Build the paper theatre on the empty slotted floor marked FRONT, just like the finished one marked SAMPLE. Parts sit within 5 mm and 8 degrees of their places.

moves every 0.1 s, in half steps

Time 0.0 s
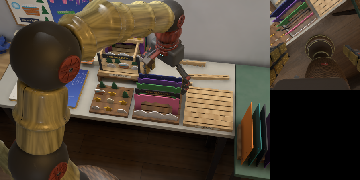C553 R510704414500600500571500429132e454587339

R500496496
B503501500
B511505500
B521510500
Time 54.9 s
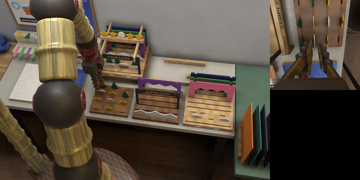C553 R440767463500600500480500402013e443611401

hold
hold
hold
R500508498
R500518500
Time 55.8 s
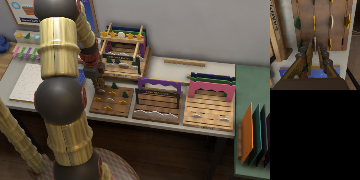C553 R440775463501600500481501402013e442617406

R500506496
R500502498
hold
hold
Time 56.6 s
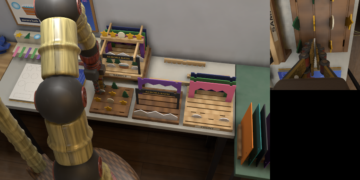C553 R440777463500600501480501402002e442618407

R500484498
R500470498
R500450496
R505438493
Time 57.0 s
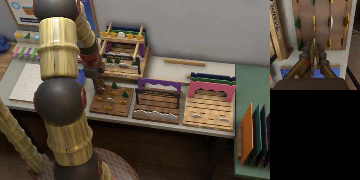C553 R441773463500600502481502402002e442615404

R517418492
R534404486
R555402480
R573414474498500498500
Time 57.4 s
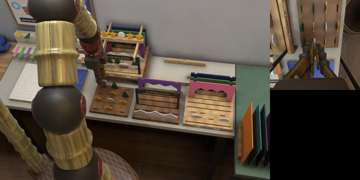C553 R447755461500600502481502402002e446604392

R588432468
R598444467496502496500
R603458463497502494500
R607466462497500492500
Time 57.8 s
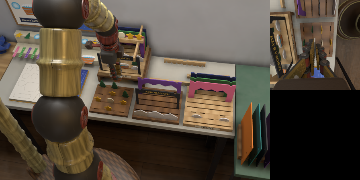C553 R465743455502600501480502402002e453598382

R609476460497500492500
R611482460497500492500
R611490460497500490500
R613492463497500490500
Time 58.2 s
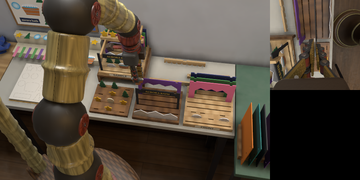C553 R484740448505600500480501402002e459596377

R613496461497500490500
R613498461499500490500
R611504460499500490500
R611506460497500490500
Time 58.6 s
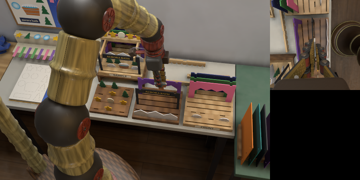C553 R509740440512599499480501402002e466597374

R611512460497500490500
R611516462499500490500
R609524462499500492500
R607530462499500492500
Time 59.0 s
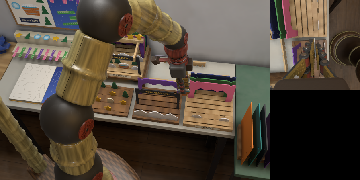C553 R531743433516599498480501402002e475600375

R603544463
R597554465499500494500
R584570469
R569580476
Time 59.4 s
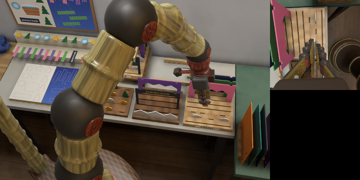C553 R550754426519598497480501402002e488607378

R544582481
R525570489
R509550493
R500532496
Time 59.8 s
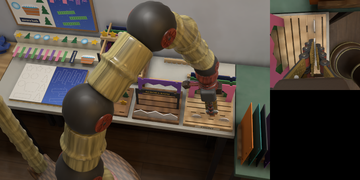C553 R557768423519598497480501402002e497616383

hold
hold
R500500498
hold
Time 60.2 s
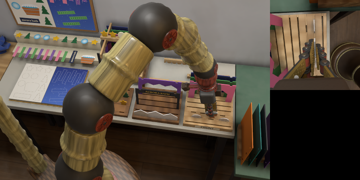C553 R557770424520598497480501402002e498617384

hold
hold
R498504498
R498512498
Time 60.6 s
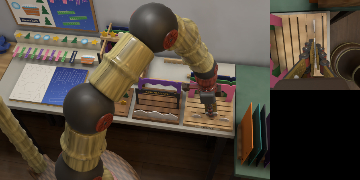C553 R557771424520598497480501402002e498617384

R498514498
R500510500
R496502500
R494500499
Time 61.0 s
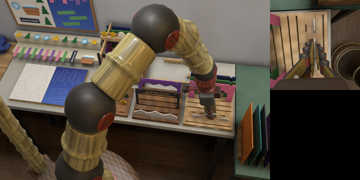C553 R556773424520598497480501402002e499619385

R496498498502500504500
R502498496501500510500
R506498497502500516500
R508502497504500521500
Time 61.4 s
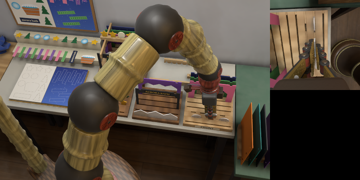C553 R557773424512599498480500402002e501619385

R509504495505500523500
R507506495506500521500
R504508496505500513500
R502510498
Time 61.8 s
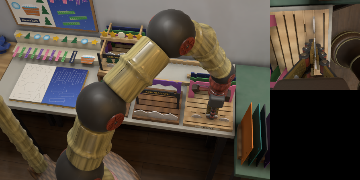C553 R559776423501600501480501402002e507622384

R500506498
hold
hold
R500498498500500500510
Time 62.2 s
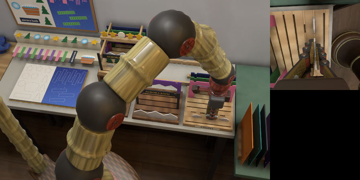C553 R558776423501600501480501402002e508623384

R500498498500500500507
hold
hold
hold
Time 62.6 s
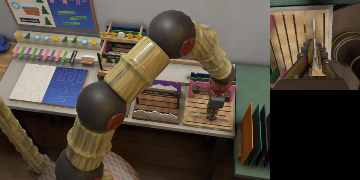C553 R559776423501600501480501402012e508623384

hold
R498484498
R498464498
R492436501
